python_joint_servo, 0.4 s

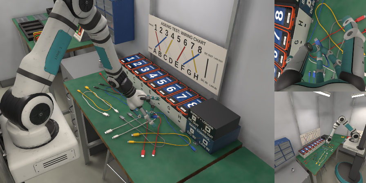R joints -24 37 123 -92 30 -30, 564 90 94, 49 -33 -81, -62 52 -59, 0, tips 0 -6 144, 89 -29 145, 7 6 145, -7 5 145, -100 -32 140. Torso joints 737. Base. Camera 50 -676 861, 41 71 -57, 86 -51 -1
arm.servo_j([-0.425, 0.640, 2.152, -1.604, 0.529, -0.531])
arm.gripper.move(0.000)
arm.move_thumb(0.000, -0.006, 0.144)
arm.move_index(0.089, -0.029, 0.145)
arm.move_middle(0.007, 0.006, 0.145)
arm.move_ring(-0.007, 0.005, 0.145)
arm.move_little(-0.100, -0.032, 0.140)
torso.move(0.737)
base.move(0.000, 0.000, 0.000)

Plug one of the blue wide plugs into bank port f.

arm.servo_j([-0.522, 0.683, 2.163, -1.972, 0.510, -0.379])
arm.move_thumb(0.000, -0.004, 0.142)
arm.move_middle(0.003, 0.004, 0.143)
arm.move_ring(-0.003, 0.004, 0.143)
